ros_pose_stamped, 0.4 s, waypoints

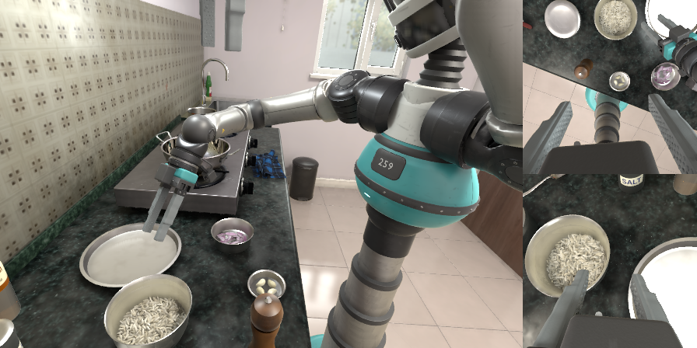R 487 -187 161, 51 32 -79, 31 -93 -18, 44. L 398 -50 527, 0 0 -100, 0 -100 0, 80. Camera 525 307 529, -44 -78 -44, -89 46 8
right_pose: {position: {x: 0.4867, y: -0.1870, z: 0.1612}, orientation: {x: -0.939, y: -0.124, z: -0.291, w: 0.134}}
right_gripper: {position: 0.0440}
left_pose: {position: {x: 0.3983, y: -0.0504, z: 0.5274}, orientation: {x: -1.000, y: -0.001, z: -0.001, w: 0.000}}
left_gripper: {position: 0.0800}

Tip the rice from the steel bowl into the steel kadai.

right_pose: {position: {x: 0.5248, y: -0.1619, z: 0.1149}, orientation: {x: -0.940, y: -0.121, z: -0.291, w: 0.132}}
left_pose: {position: {x: 0.3980, y: -0.0503, z: 0.5277}, orientation: {x: -1.000, y: -0.001, z: -0.001, w: -0.001}}
